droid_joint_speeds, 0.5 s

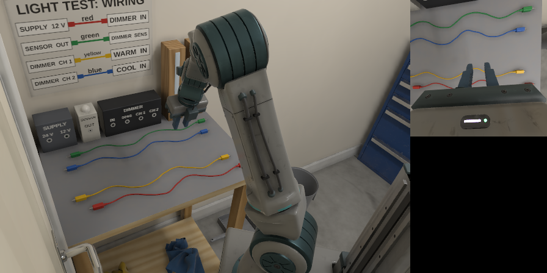R joints 12 22 -50 116 37 34 -33, 366 -395 1010, 22 -25 -94, -78 -63 -2, 24. Torso joints 522. Base. Camera 183 407 1616, 10 -78 -62, -98 -19 8

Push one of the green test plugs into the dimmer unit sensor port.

[0.04, 0.01, 0.03, -0.01, 0.02, -0.04, -0.07, 0.78, 0.000, 0.000, 0.000, 0.000]
